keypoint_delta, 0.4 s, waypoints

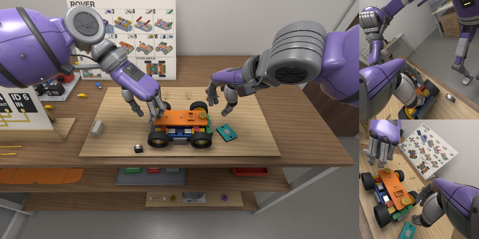R 108 323 319, -1 100 0, -49 0 87, 30, tips 15 24 124, 24 69 126, 6 69 126, -10 40 66. L -87 328 288, 4 100 -3, -93 4 37, 23, tips 11 -27 123, 24 -65 125, 2 -65 126, -10 -41 66. Base. Head 0 50. Camera 1256, 0 77 64, 100 0 0

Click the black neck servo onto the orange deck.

R529514498513499518487499482t500500500i499500500r500500500 L488519482502499518486500480t503499501i500500500m503500500r500500500 B500500500
